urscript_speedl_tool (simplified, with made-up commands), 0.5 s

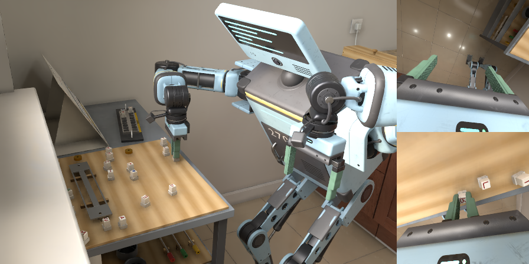R -57 657 1197, 0 100 -1, -32 1 95, 15. L 261 468 743, 0 100 0, -57 0 82, 110. Base. Camera 697, 1 43 90, 100 -3 0

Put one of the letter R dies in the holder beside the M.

right: speedl(in_tool([0.013, 0.068, -0.080, 0.00, 0.00, 0.27]), a=5)
right: rq_move(255)
left: speedl(in_tool([0.000, 0.000, 0.000, 0.00, 0.00, 0.00]), a=5)
left: rq_move(0)
set_base([0.000, 0.000, 0.000])
